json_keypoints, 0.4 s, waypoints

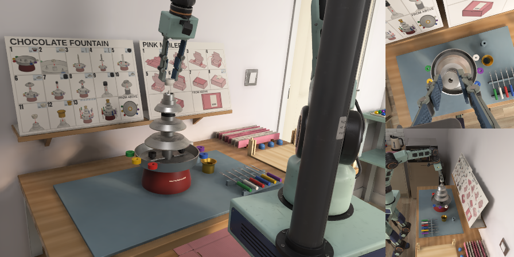R 543 135 1229, 29 5 -96, 18 -98 1, 34. Base. Camera -390 497 1358, 86 -42 -29, -42 -90 5
{"arm": {"points": [508.2, 129.5, 1343.4, 537.9, 161.3, 1228.4, 547.5, 108.6, 1228.8]}, "base": [0.0, 0.0, 0.000]}

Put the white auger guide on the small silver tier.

{"arm": {"points": [508.7, 128.1, 1335.8, 541.0, 144.2, 1220.9, 544.6, 123.9, 1220.9]}}
